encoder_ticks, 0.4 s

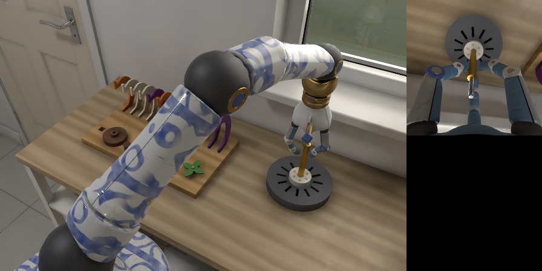R joints 23 46 9 68 -8 65 -86, 611 -187 149, 1 -1 -100, 31 95 -1, 23, tips 0 -20 147, 17 10 146, -17 10 147. Torso joints 573. Base. Camera -86 -327 816, 62 39 -68, 52 -85 -2
2315,2576,2148,2822,1963,2791,1069,23,0,-20,147,17,10,146,-17,10,147,573,0,0,2048

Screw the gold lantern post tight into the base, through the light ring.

2312,2576,2145,2823,1965,2791,1081,12,0,-14,147,13,8,146,-12,7,147,573,0,0,2048
